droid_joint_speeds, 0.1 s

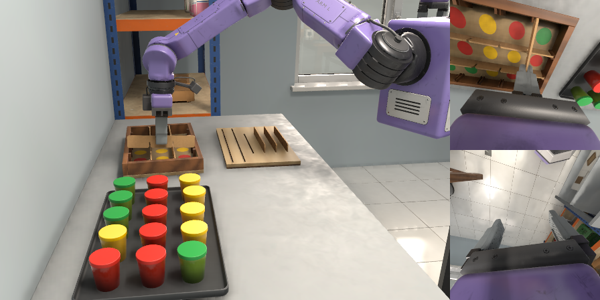R joints 169 -20 -41 109 50 -91 -19, 383 -398 301, 0 0 -100, 0 100 0, 94. L joints 127 12 -51 85 57 -64 18, 438 603 77, 2 5 -100, -93 38 0, 2. Torso joints 676. Base. Camera -525 1014 425, 79 -50 -35, -53 -85 -1

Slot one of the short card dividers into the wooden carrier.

[0.00, 0.00, 0.00, 0.00, 0.00, 0.00, 0.00, 0.00, -0.03, 0.01, 0.03, 0.02, 0.00, 0.05, -0.02, 1.00, 0.000, 0.000, 0.000, 0.00]
